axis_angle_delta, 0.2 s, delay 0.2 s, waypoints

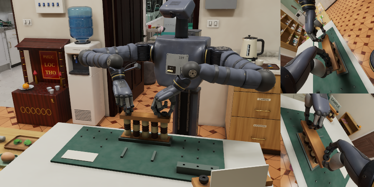R 532 -94 150, -1 -1 -100, 69 72 -1, 27, tips 15 26 124, 24 69 125, 6 69 125, -10 40 58, -22 40 53. L 500 70 150, 0 1 -100, -33 95 0, 27, tips 17 -26 124, 24 -67 125, 7 -69 125, -9 -40 58, -22 -41 53. Base. Camera 1492 432 630, -85 -40 -35, -43 90 -2

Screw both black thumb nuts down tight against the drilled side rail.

right position: 0.1 0.0 0.1; rotation: 0.03 -0.02 1.00 22.0; gripper: 2.9; thumb: 0.0 -0.2 0.0; index: 0.0 0.0 0.0; middle: 0.0 0.1 0.0; ring: 0.0 0.0 0.2; little: 0.0 0.0 0.2
left position: -0.1 0.0 0.1; rotation: 0.00 0.00 1.00 22.0; gripper: 2.6; thumb: 0.0 0.1 0.0; index: 0.0 0.0 0.0; middle: 0.0 0.0 0.0; ring: 0.0 0.0 0.2; little: 0.1 0.0 -0.1
base: 0.0 0.0 0.0
